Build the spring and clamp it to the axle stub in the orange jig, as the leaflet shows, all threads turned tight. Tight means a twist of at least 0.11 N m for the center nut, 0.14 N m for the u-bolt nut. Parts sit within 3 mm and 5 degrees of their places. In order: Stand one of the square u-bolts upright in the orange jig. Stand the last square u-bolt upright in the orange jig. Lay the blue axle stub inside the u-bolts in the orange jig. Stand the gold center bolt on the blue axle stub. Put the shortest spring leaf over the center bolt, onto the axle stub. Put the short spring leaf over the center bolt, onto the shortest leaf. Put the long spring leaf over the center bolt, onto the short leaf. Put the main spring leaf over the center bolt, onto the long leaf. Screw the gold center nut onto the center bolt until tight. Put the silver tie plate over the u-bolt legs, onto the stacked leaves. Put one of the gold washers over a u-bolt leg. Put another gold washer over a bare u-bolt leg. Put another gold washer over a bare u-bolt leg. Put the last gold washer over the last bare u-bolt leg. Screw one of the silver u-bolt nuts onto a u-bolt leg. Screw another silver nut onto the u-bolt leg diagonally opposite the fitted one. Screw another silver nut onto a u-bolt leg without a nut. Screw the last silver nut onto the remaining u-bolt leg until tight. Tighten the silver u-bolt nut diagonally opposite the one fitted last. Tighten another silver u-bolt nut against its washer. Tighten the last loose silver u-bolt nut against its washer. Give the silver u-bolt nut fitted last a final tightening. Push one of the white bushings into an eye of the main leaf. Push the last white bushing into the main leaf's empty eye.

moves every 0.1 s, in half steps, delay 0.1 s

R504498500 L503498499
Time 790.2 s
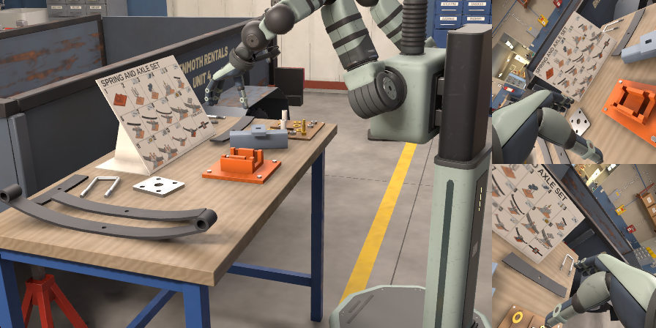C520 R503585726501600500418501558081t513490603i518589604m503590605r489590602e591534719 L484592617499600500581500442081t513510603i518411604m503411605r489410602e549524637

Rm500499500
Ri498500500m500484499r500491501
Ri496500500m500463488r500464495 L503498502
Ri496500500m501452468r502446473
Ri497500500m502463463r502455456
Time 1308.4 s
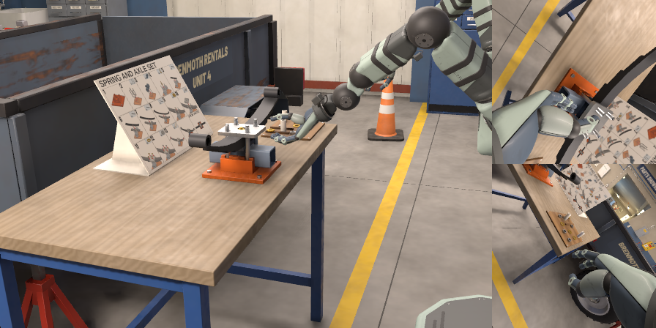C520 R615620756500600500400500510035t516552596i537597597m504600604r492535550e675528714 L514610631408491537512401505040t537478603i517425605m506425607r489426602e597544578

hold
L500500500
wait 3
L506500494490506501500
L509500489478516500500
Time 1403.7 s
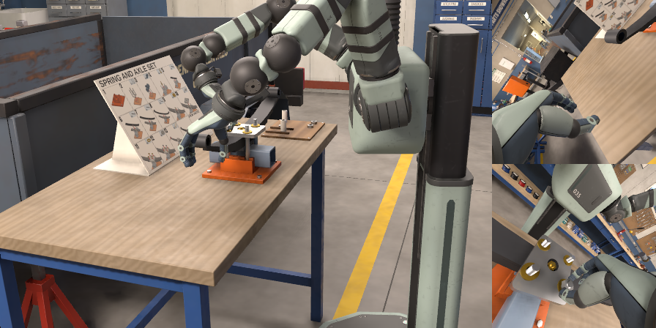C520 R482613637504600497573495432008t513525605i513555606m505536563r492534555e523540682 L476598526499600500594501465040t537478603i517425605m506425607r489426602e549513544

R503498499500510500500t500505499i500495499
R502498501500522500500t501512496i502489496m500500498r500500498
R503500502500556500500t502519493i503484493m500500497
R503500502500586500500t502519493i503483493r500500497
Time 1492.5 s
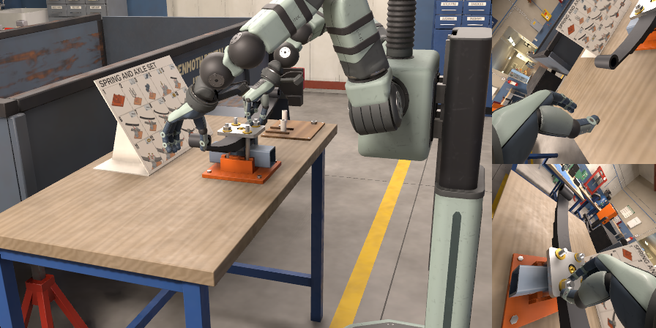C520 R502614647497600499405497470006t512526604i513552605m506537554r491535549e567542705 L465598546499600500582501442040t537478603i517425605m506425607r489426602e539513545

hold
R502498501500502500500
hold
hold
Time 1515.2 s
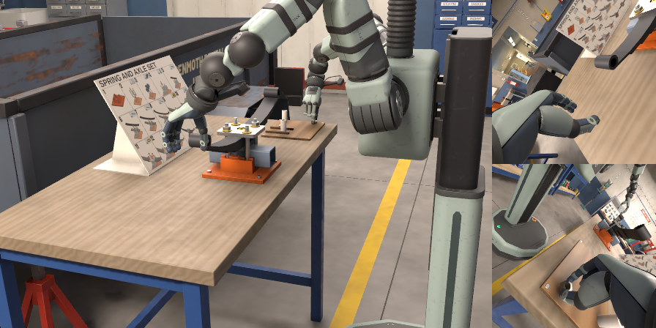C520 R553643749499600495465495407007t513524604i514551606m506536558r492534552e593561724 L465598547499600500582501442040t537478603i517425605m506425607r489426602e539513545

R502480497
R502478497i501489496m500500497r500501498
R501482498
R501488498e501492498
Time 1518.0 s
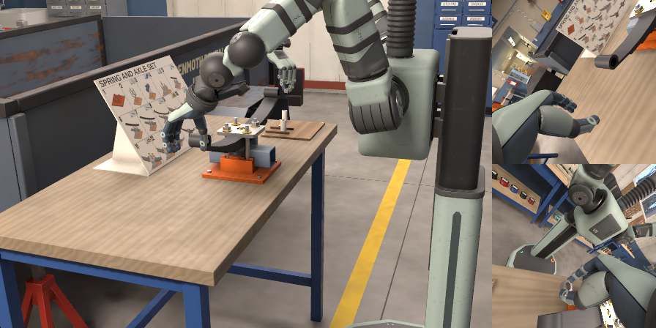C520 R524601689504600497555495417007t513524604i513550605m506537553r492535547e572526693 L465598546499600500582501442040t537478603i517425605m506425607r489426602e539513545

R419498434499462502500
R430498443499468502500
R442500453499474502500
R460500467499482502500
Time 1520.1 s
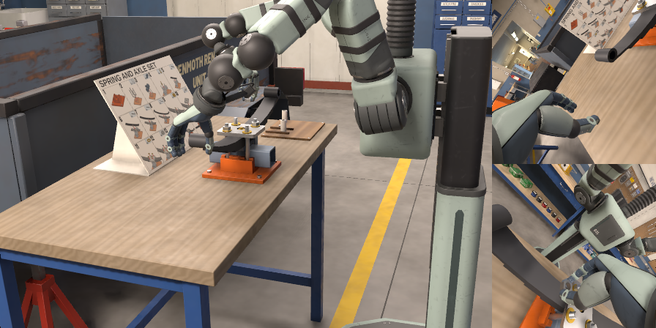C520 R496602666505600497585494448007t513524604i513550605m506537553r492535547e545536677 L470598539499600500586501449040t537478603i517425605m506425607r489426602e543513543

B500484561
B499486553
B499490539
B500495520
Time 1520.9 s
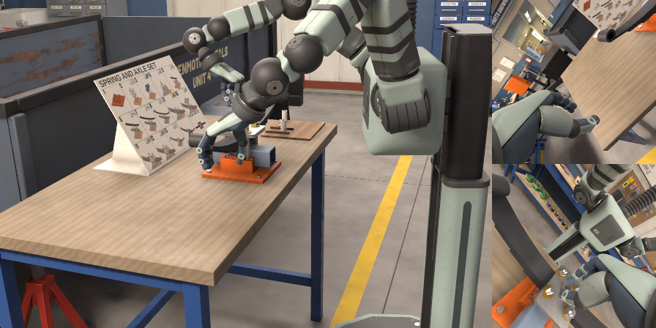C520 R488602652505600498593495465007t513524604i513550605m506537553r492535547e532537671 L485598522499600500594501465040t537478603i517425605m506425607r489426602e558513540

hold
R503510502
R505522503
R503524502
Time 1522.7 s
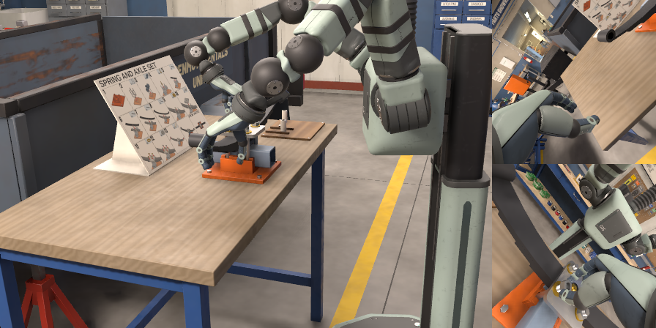C520 R488611652505600498593495465007t513524604i513550605m506537553r492535547e530539672 L485598522499600500594501465040t537478603i517425605m506425607r489426602e558513540

hold
R502504501
hold
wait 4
R502502501501544503500t501516495i503485494r500501500
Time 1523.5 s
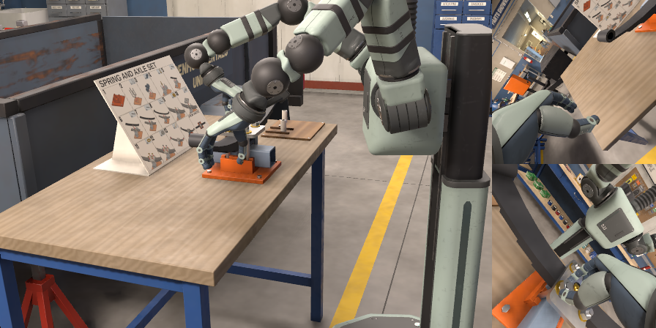C520 R488612652505600498593495465007t513524604i513550605m506537553r492535547e530540672 L485598522499600500594501465040t537478603i517425605m506425607r489426602e558513540

R499502502501588503500t501518494i503484493m500500499
R500502504497608501500
R501502506497610501500
R501500503500610500500
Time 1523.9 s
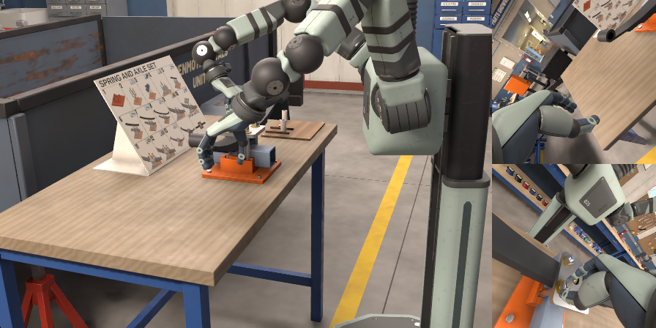C520 R488612652503600498572496431007t513524604i514550605m506537553r492536547e534540688 L485598522499600500594501465040t537478603i517425605m506425607r489426602e558513540

R502500501500610500500t503517495
R502500501498610499500i503483494
R503500502497610501500
R502500501500608500500
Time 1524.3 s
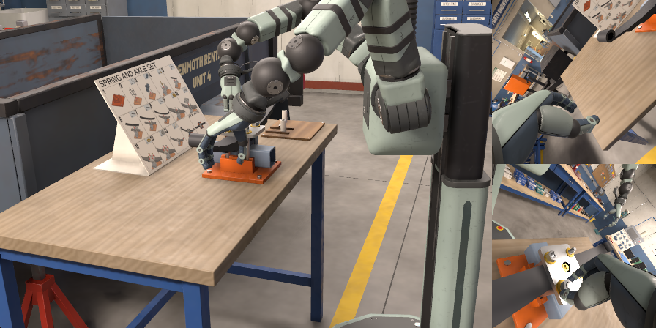C520 R488612652500600497491497400007t512525604i514551605m506537552r492536547e548544709 L485598522499600500594501465040t537478603i517425605m506425607r489426602e558513540

R503500499500608500500
R503500499500608500500t505516495i500482493
R503500499500608500500
R503500499500606500500t507517495
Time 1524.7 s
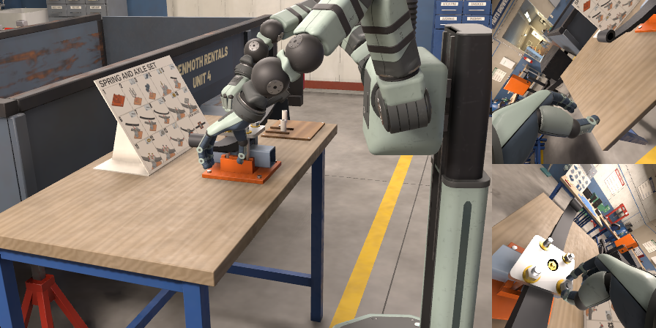C520 R488612653498600498423497436006t510526604i515551606m506537552r492536547e557542714 L485598522499600500594501465040t537478603i517425605m506425607r489426602e558513540

R501500498500604500500
R501500498500604500500
R502500497502604501500
R502500497502604501500
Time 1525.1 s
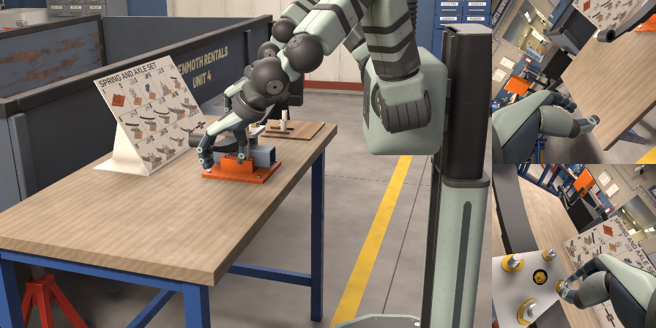C520 R488612653497600500400497508006t514525604i513551605m506537552r492536547e551529696 L485598522499600500594501465040t537478603i517425605m506425607r489426602e558513540

R500500496500604500500e462486356
R500500496500574500500
R502500497500532500500t502517494e491500451
hold
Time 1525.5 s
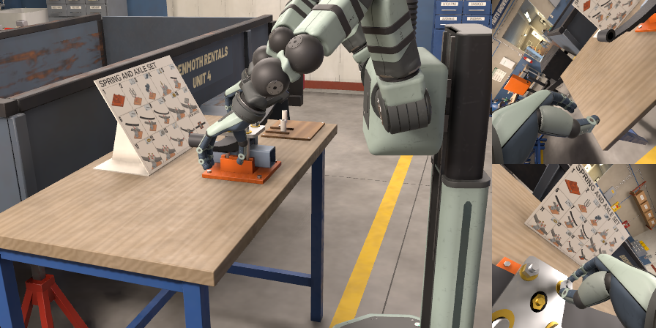C520 R488612653497600503427496569006t514525604i513551606m506537552r492536547e544524669 L485598522499600500594501465040t537478603i517425605m506425607r489426602e558513540

hold
Rt502514495i503484494
R501500498500498500500t501506498i501493498
R503498499500494500500t500499500i500501500
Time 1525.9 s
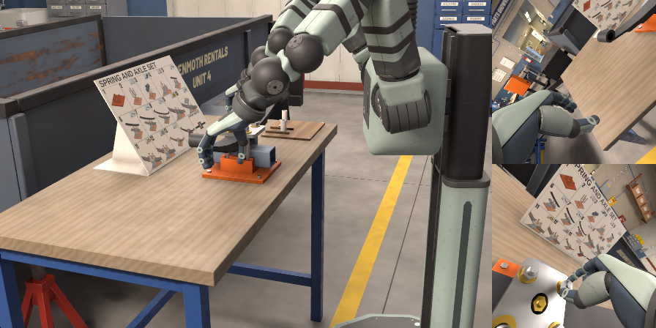C520 R488612653497600503429496571006t513526604i513552606m506537552r492536547e544524667 L485598522499600500594501465040t537478603i517425605m506425607r489426602e558513540

R503496499500482500500
R502494501501444498500t500499500
R503492502499406497500t500499500i500500499
R505492503498392499500t500497500i500501499
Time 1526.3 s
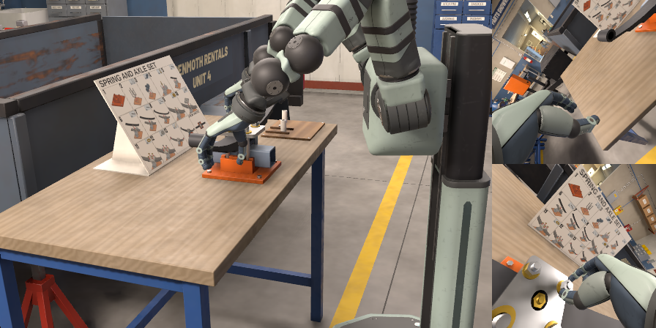C520 R487612652497600503417496556009t513524604i513554606m506537552r492536547e546523673 L485598522499600500594501465040t537478603i517425605m506425607r489426602e558513540

R504496505499396502500t500494500i500506499m500500502r500499502
R502498504501396503500t500495500i500506500m500499505r500499504e534562631
R501500503502394501500t500498500i500504500m500498506r500499504
R501500503500390500500m499499506r500499505
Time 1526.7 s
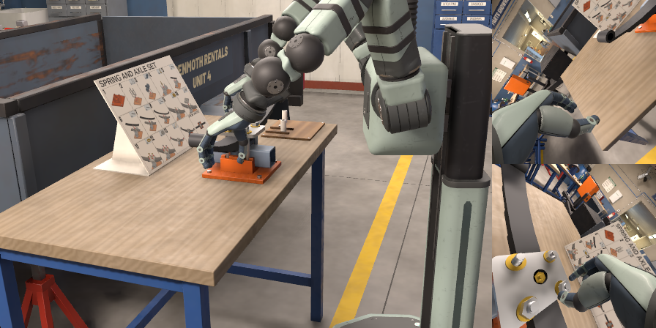C520 R488611652497600500402497482016t513519604i513558605m506537554r492535549e556530702 L485598522499600500594501465040t537478603i517425605m506425607r489426602e558513540

R502498501500384500500m499500505r500499504
R502498501502382501500r500499504
R500500500501382503500
R501500498500380500500m500501501
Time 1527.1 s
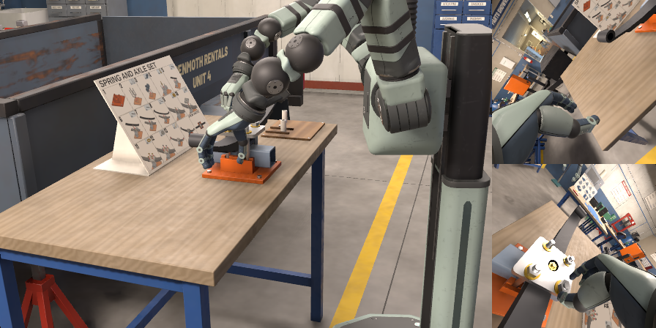C520 R488611653499600497438497422016t513520604i513560605m505536560r492534554e556540712 L485598522499600500594501465040t537478603i517425605m506425607r489426602e558513540

R503502499500380500500m500501501
R504504498500382500500
R504506498500382500500t499500500m500500501
R504504498500404500500
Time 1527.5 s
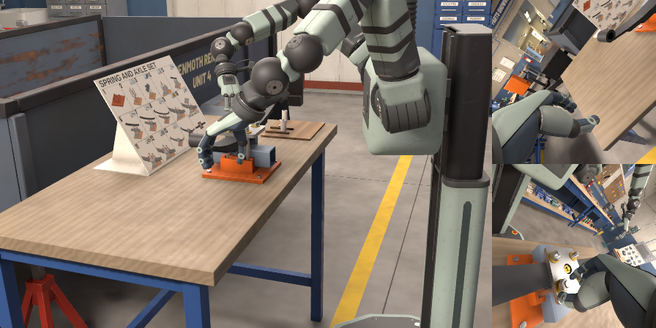C520 R488611653501600496530496405016t513520604i513560605m505537562r492534555e542540699 L485598522499600500594501465040t537478603i517425605m506425607r489426602e558513540

R504502500501446498500
R505500503500480500500
R505500503500494500500
R503498502
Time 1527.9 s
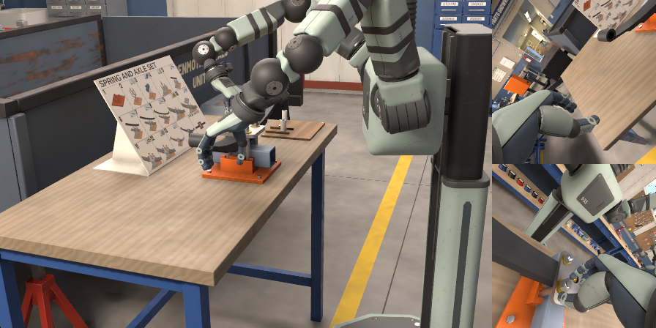C520 R488612652503600497569496428016t512520604i513560605m505536562r492534555e534540686 L485598522499600500594501465040t537478603i517425605m506425607r489426602e558513540

hold
hold
hold
hold
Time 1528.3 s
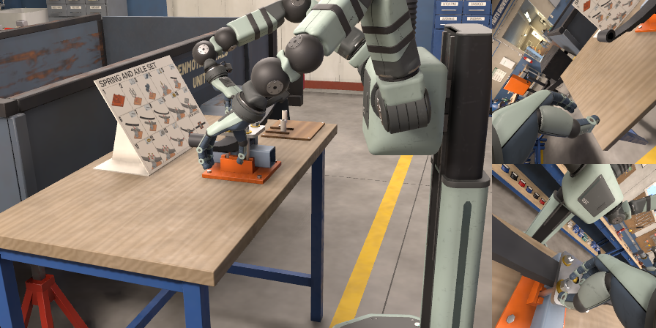C520 R488612652503600497570495429016t512520604i513560605m505536562r492534555e534540685 L485598522499600500594501465040t537478603i517425605m506425607r489426602e558513540

R502500501t500503500i500498500
R502500501500498500500t500504500i500496500
hold
Rt500503500i500496500
R502500501502502501500t500503500i500496500
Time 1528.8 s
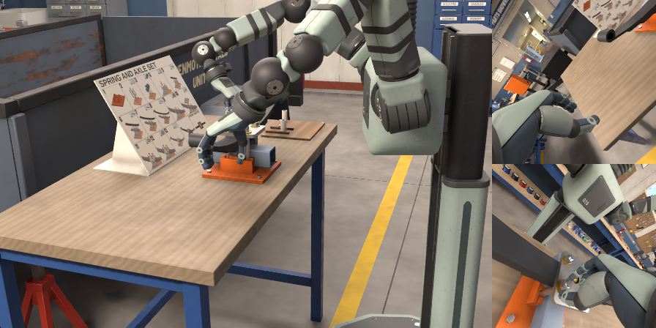C520 R488612652504600497571495430011t513523604i513557605m505536562r492534555e533540685 L485598522499600500594501465040t537478603i517425605m506425607r489426602e558513540

R502500501500504500500t500503500i500496500
R504500500500510500500t500503500i500496500
R504500500500524500500t500501500i500498500
R502500501500560500500t501508497i501491497m500500498r500500498
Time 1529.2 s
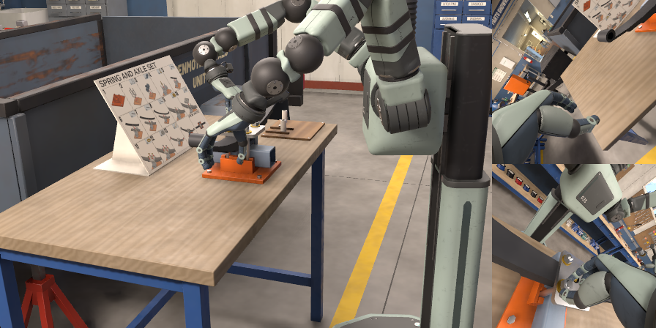C520 R488613652503600497567496426008t512525604i513554606m505536562r492534555e534540686 L485598522499600500594501465040t537478603i517425605m506425607r489426602e558513540

R502500501499596502500t502515495i503485494m500500497e553510596
R505500503499616502500t502518494i503483494r500500497
R505498503500618500500m500500497
R504498500500618500500t504517494m500500497r500500498
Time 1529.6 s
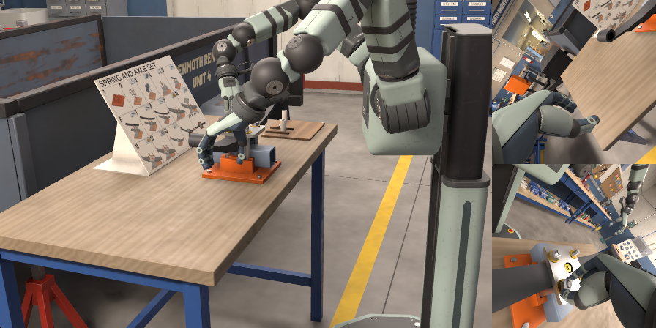C520 R488613652501600497503497400006t511526604i514552605m505536560r492534553e544541703 L485598522499600500594501465040t537478603i517425605m506425607r489426602e558513540

R504498498500620500500r500500498
R504498498499620502500i502484494m500500497r500500498e537490519
R504498498499618502500
R502498497500612500500t505516495m500500497r500500498e490456456
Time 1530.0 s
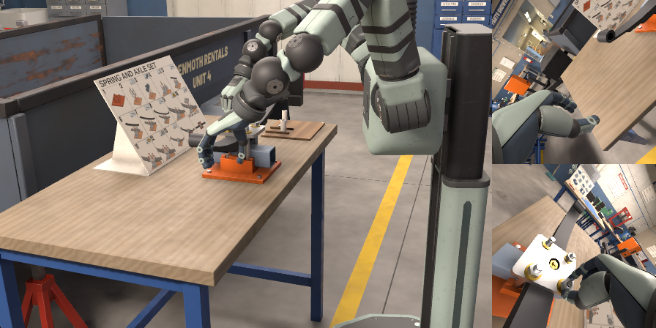C520 R488613653498600498425497434005t511527604i514553605m505537556r492534551e556541713 L485598522499600500594501465040t537478603i517425605m506425607r489426602e558513540

R502498497500606500500
R502498494502604501500e456440391
R502500494502604501500t505516494m500501499r500501498
R500500496500606500500
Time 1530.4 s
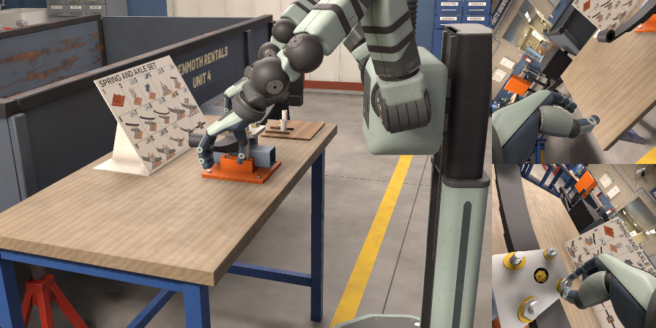C520 R488613653497600500400497496006t512526604i515553605m505537554r492534549e552530699 L485598522499600500594501465040t537478603i517425605m506425607r489426602e558513540

R500500496500612500500
R500500496500596500500
R500500496502554501500m500500499r500501499e483500423
hold
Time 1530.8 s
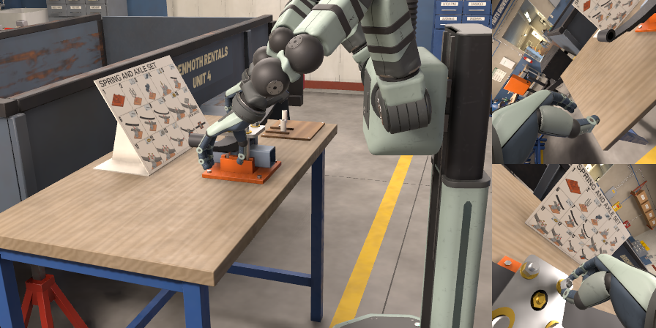C520 R488613653497600503428496569006t511526604i514553605m505538553r492535548e544525671 L485598522499600500594501465040t537478603i517425605m506425607r489426602e558513540

hold
Rt506516495
Rt503509498i500491497
R499498497t500501500i500499500
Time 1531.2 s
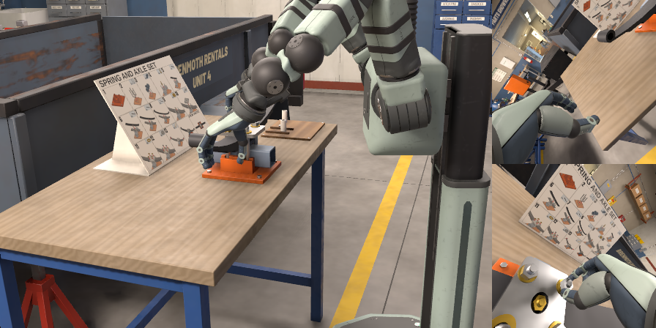C520 R488613653497600503430496571006t512526604i514552605m505537552r492536547e543525668 L485598522499600500594501465040t537478603i517425605m506425607r489426602e558513540

R499496497499496497500t499500500i500501500
R501496498499492497500t500500499
R503494499500468500500t500500499i500501500
R503492502500426500500t500499500
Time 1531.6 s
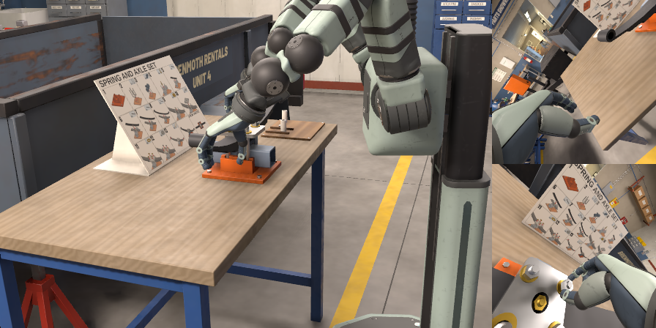C520 R488612652498600503426496567009t511525604i514555605m505537552r492536547e544524668 L485598522499600500594501465040t537478603i517425605m506425607r489426602e558513540

R503492502500398500500t501496500i501504500
R504496505500394500500t500496500e540532645
R502500504500396500500t501497500i500503500m500499503r500499503
R501500503500394500500t501498501i499501500m500500505r500499504e538554615
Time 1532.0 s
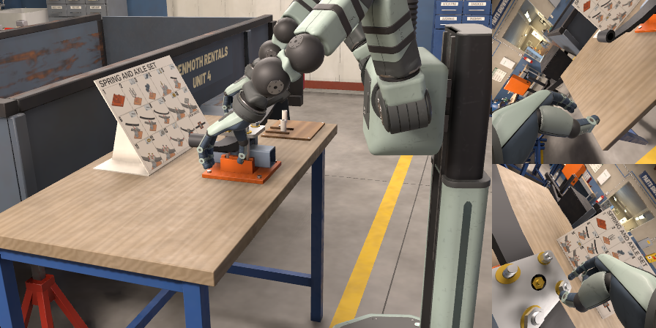C520 R488611652497600500400497503014t511521604i515558605m505537552r492536547e552526691 L486598522499600500594501465040t537478603i517425605m506425607r489426602e558513540

R502500501500392500500i498501500m500500505r500500505
R502496501502388501500m500500505r500499505
R502498501502384501500m500500505r500499504
R502500501500380500500r500499503
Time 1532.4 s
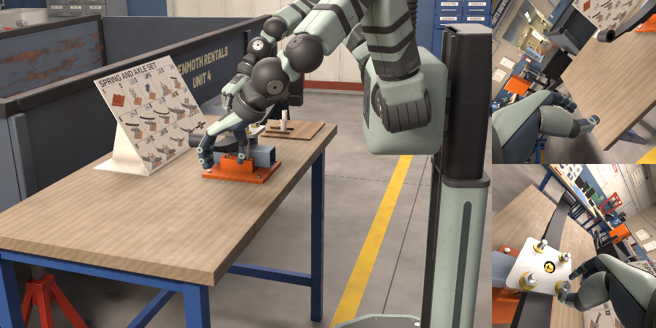C520 R488611652498600498421497439015t512520604i513559606m505537558r492535552e558537711 L485598522499600500594501465040t537478603i517425605m506425607r489426602e558513540

R502502501500380500500m500500503
R501500498500382500500r500500501
R502500497500382500500
R504504498500380500500
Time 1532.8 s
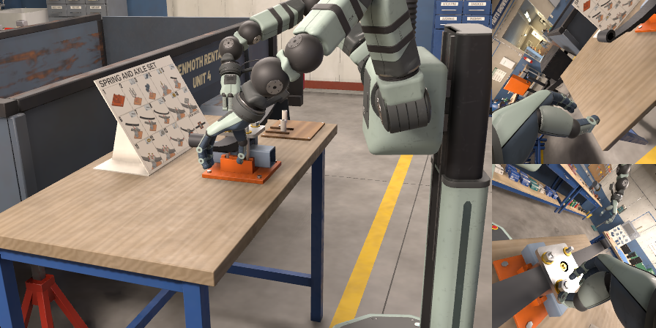C520 R488611653500600497496497400015t512520605i513559606m505537562r492534555e548540706 L485598522499600500594501465040t537478603i517425605m506425607r489426602e558513540

R504506500500386500500
R504504500500422500500
R504502500500462500500
R505500503500486500500
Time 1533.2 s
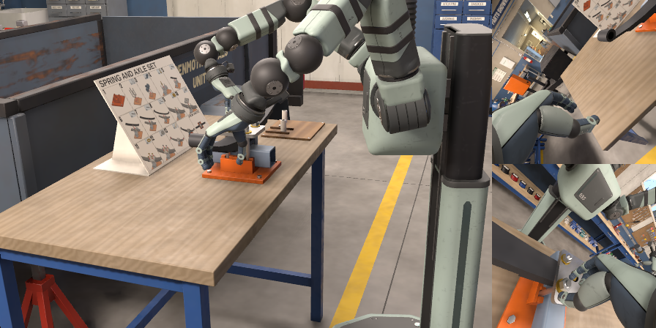C520 R487612652503600497566496425015t512520605i513559606m505537562r492534555e535540687 L485598522499600500594501465040t537478603i517425605m506425607r489426602e558513540

hold
hold
hold
hold
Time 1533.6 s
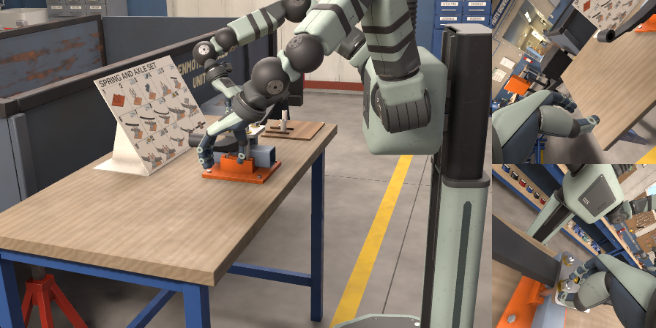C520 R488613652503600497570496429015t512520605i513559606m505537562r492534555e534540685 L485598522499600500594501465040t537478603i517425605m506425607r489426602e558513540

hold
R503500499500476500500t500504500i499496500
R501500498501456498500t500506500i499495500
R501500498501466498500i500494500
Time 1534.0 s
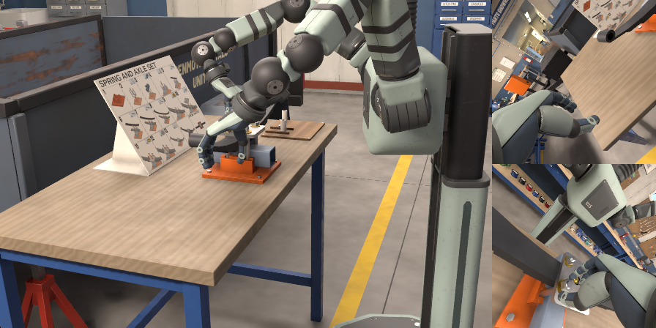C520 R488613652503600497578496437013t512521605i513558606m505537562r492534555e533540684 L485598522499600500594501465040t537478603i517425605m506425607r489426602e558513540

R501500498500486500500t500505500i501494500
R503500502500498500500t500500499i501494500
R503500502500504500500t500504499i500495499
R503500502500512500500t501511497i501489496m500500498r500500499
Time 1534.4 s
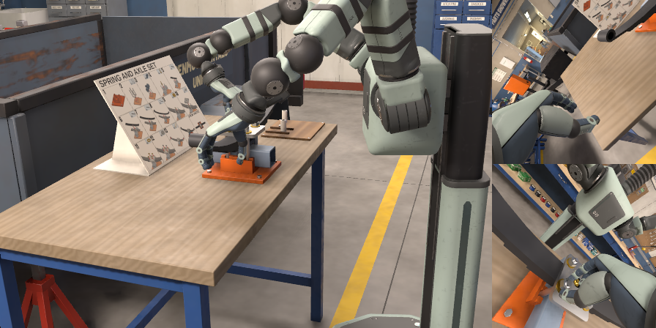C520 R488613652504600498584495445008t512524605i513553606m505537562r492534555e531541679 L485598522499600500594501465040t537478603i517425605m506425607r489426602e558513540

R502500501500524500500t502518494i503484493m500500497r500500497
R502498501500558500500t502520493i503483493
R503498502499590502500t503520493i503483493m500500497
R505498503499608502500m500500497r500500498
